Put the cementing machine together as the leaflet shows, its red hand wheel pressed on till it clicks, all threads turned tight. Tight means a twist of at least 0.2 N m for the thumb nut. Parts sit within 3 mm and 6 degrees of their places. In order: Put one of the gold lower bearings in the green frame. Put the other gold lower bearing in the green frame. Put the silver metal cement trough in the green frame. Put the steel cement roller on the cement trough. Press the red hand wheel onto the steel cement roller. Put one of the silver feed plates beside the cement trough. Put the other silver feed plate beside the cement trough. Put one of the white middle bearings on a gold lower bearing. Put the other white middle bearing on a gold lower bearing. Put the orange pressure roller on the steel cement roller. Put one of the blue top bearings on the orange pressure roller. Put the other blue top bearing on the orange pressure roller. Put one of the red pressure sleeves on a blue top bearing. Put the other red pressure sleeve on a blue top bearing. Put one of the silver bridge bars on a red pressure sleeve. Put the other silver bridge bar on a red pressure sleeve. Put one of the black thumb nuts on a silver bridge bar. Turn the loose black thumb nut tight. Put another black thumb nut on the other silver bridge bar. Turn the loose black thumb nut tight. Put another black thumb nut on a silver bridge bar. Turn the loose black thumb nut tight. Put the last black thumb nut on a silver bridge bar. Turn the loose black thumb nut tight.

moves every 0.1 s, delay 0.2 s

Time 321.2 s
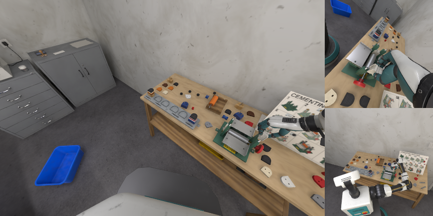C550 R631628315500600500425500566017t515530624i522562625m504562626r487556622l472558609e617588229

R499505500
R499505500
R499505499
R499504499
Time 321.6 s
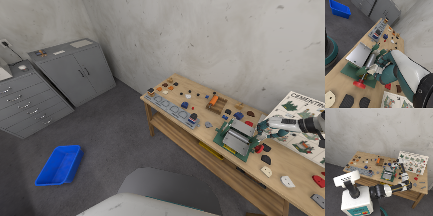C550 R630630315498600502425497566017t515530624i522562625m504562626r487556622l472558609e617589229

R498505499
R498502500
hold
hold
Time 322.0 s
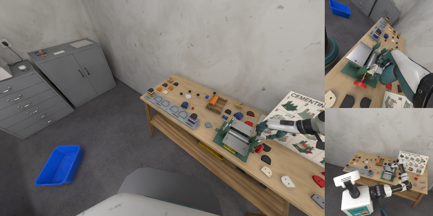C550 R630633315498600502425497566017t515530624i522562625m504562626r487556622l472558609e616590229

hold
hold
hold
R498498501
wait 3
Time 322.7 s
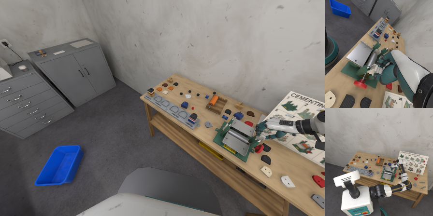C550 R630633315498600502425498566017t515530624i522562625m504562626r487556622l472558609e616591230

R498505500
R498513500
R498524500
R499530500
R499531500
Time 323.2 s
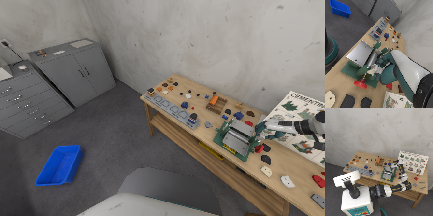C550 R630636315498600502425498566017t515530624i522562625m504562626r487556622l472558609e615593230

R499528500t503521493i498488496r501495498
R499520500
R499513500
R499506500i500490497
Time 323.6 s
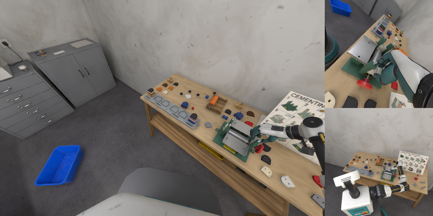C550 R630647315498600502425497566017t515529624i521561625m504561625r487557622l472558609e611598232

Rt503522493r500498499
hold
hold
hold
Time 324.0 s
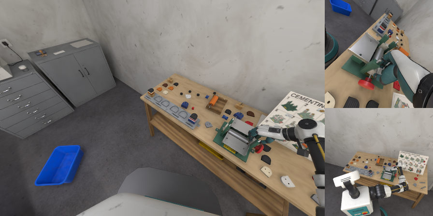C550 R631649315498600502425497566017t515529624i521561625m504561625r488556621l472558609e611599233

hold
R499499500500500500500
hold
hold
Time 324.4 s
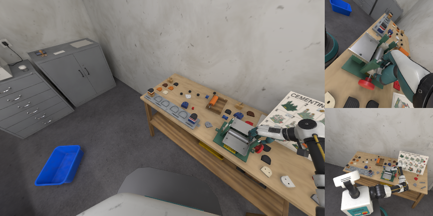C550 R631649315498600502425497566017t515529624i521561625m504561625r487556621l472558609e611599232

hold
R499498500500500500500
hold
hold
hold
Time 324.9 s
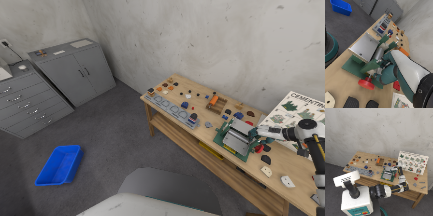C550 R630649315498600502424497565017t515529624i521561625m504561625r487556621l472558609e611599232

R499498500500500500500
hold
hold
hold
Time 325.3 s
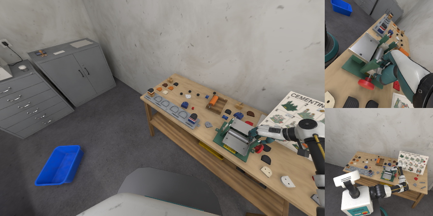C550 R630649315498600502424497565017t515529624i521561625m504561625r487556621l472558609e611599232

Rt503518495i499491497m501494498r500499500
Rt501507499i500497499m500498499
Rt500499500i500501500m500501500r500501500l500501500
Rt500497500i500503500m500503500r500503500l500503500
Rt500496500i500505500m500505500r500505500l500506500
Rt500495500i500507500m500507500r500511500l499512500
Rt500497500r500512500l500511500
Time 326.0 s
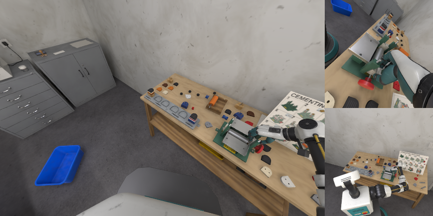C550 R630649315498600502424497565022t515526624i520563625m504563626r487557621l472560609e611599232

Rt500499500r500512501
Rt500501500r500510501
R499493499499501500500r500502501
R499486499
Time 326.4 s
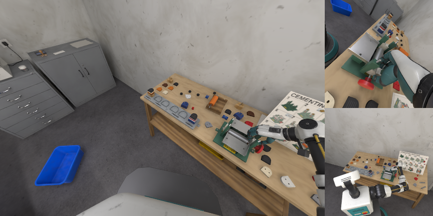C550 R630649315498600502424497565032t515523624i521570625m504569626r487570621l472571609e611599232

R499477499r500497500
R499469499
R499460500
R499453501
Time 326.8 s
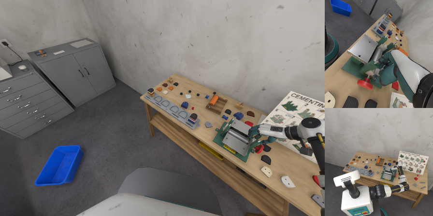C550 R630644315498600502425498566031t515524624i521570625m504570626r487570621l472572609e614595231

R498453510500503500500
R497458523500506500500
R496470538500508500500
R496480545499509499500
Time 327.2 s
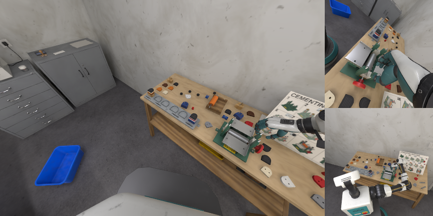C550 R630627317499600502426498568031t515524624i521570625m504570626r487570621l472572609e616590233

R496490535499507499500
hold
R499498502
hold
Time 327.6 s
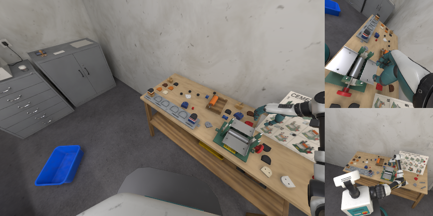C550 R630620331499600501433499575031t515524624i520570625m504570626r487570621l472572609e610595248

hold
hold
hold
B505499504
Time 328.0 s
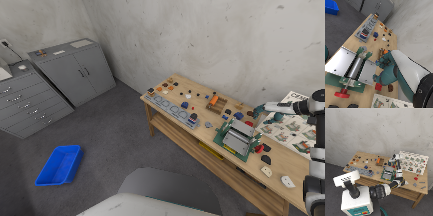C550 R630620331499600501434499575031t515524624i520570625m504570626r487570621l472572609e610595249

B513497512
B523495521
B531494529
B538493535
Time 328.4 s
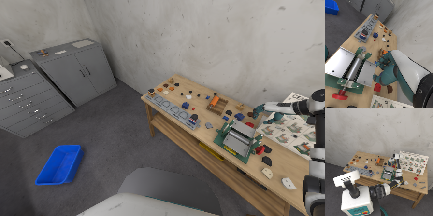C550 R630620332500600502434498575031t515524624i520570625m504570626r487570621l472572609e611595254

B543492539
B545491541
B545491541
B541492537
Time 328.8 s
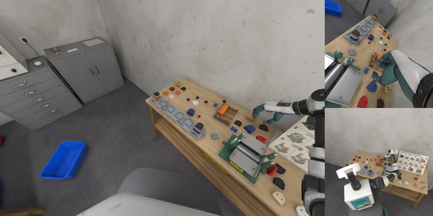C550 R630620332499600501434499575031t515524624i520570625m504570626r487570621l472572609e611595253

B536493532
B528495526
B518497517
B508498508
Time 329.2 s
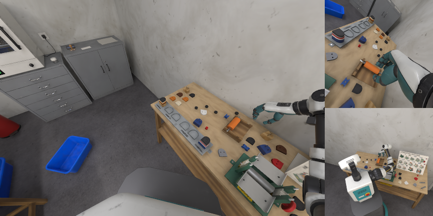C550 R629621331499600501434499575031t515524624i520570625m504570626r487570621l472572609e610595249

hold
hold
hold
hold
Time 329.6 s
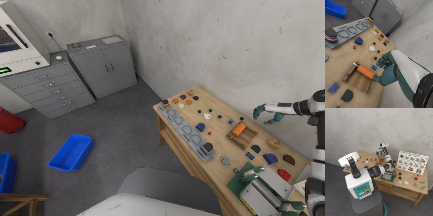C550 R630620330500600501434499575031t515524624i520570625m504570626r487570621l472572609e611595247

hold
hold
hold
hold
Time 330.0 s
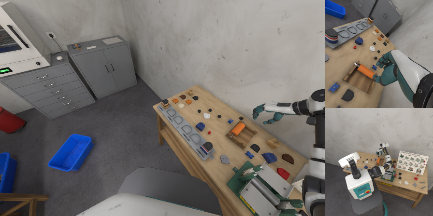C550 R630621331499600501434499575031t515524624i520570625m504570626r487570621l472572609e610595249

R498517505500502500500t500495500i501505500m500505500r500505500l500505500
R497536513500503500500t500490500i501510500m500510500r500510500l501510500
R496548518499504500500
R497544517499504499500i500505500
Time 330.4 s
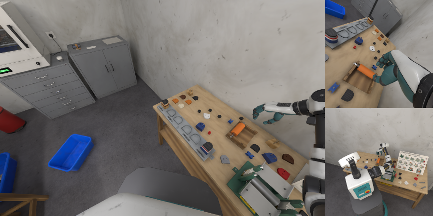C550 R630624333499600501435499576035t515522624i521572625m504572626r487572621l472574609e607598251

R497537514500504499500l500502500
R497530510500503499500
R498521507
R498515505500501499500
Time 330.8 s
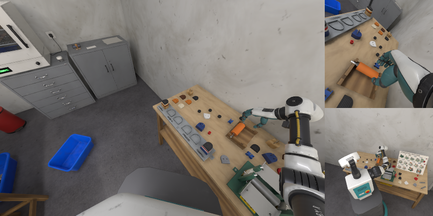C550 R629641339499600500439500579050t515514624i521579625m504580626r487580621l473582609e601602257

R499507503
hold
R499498500
hold
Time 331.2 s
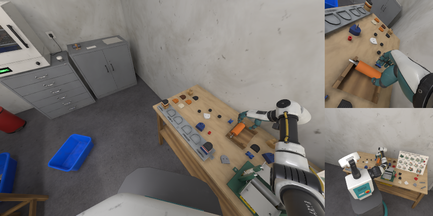C550 R629647341500600500440500580051t515514624i521579625m504580626r487580621l473582609e599603260

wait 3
R498498498
hold
R499498498
hold
